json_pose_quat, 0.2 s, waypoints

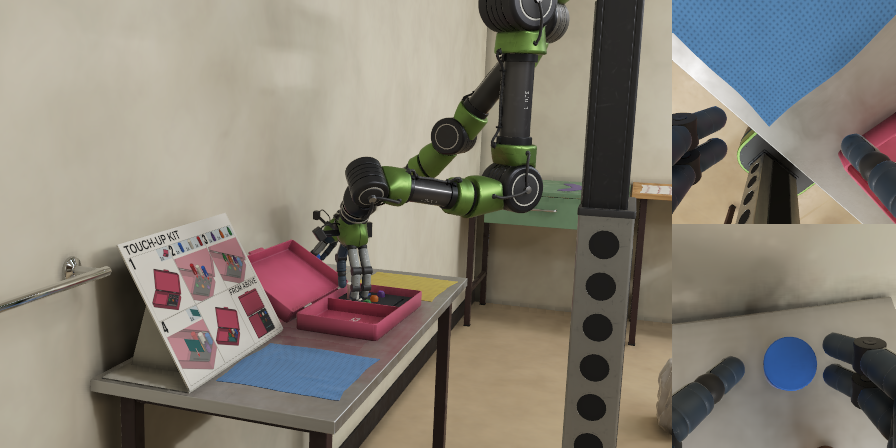R 712 -303 896, 58 -20 -79, -11 -98 16, 52, tips 0 -35 145, 12 34 147, -12 34 146. L 362 404 1008, 0 0 -100, 64 -77 0, 76, tips 0 47 146, 12 -46 147, -12 -46 147. Base. Camera -153 1942 1418, 33 -93 -17, -94 -34 2
{"right": {"position": [0.712, -0.303, 0.896], "rotation": [0.096, 0.946, -0.028, 0.307], "gripper": 0.052, "thumb": [0.000, -0.035, 0.145], "index": [0.012, 0.034, 0.147], "middle": [-0.012, 0.034, 0.146]}, "left": {"position": [0.362, 0.404, 1.008], "rotation": [0.001, 0.940, 0.340, 0.001], "gripper": 0.076, "thumb": [0.000, 0.047, 0.146], "index": [0.012, -0.046, 0.147], "middle": [-0.012, -0.046, 0.147]}, "base": [0.000, 0.000, 0.000]}

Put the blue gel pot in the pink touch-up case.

{"right": {"position": [0.712, -0.303, 0.897], "gripper": 0.042, "thumb": [0.000, -0.031, 0.145], "index": [0.012, 0.029, 0.147], "middle": [-0.012, 0.029, 0.146]}, "left": {"rotation": [0.000, 0.940, 0.340, 0.002], "thumb": [0.000, 0.048, 0.146]}}
